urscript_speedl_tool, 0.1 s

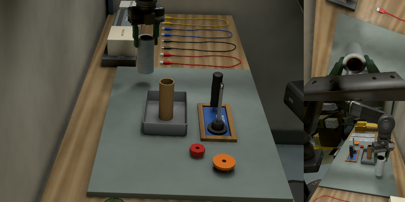R -15 579 1331, -1 100 0, 94 0 34, 56. Camera 755, 0 52 85, 100 -1 0

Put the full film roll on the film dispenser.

speedl(in_tool([-0.190, 0.058, -0.120, 0.00, 0.00, 0.00]), a=5)
rq_move(136)
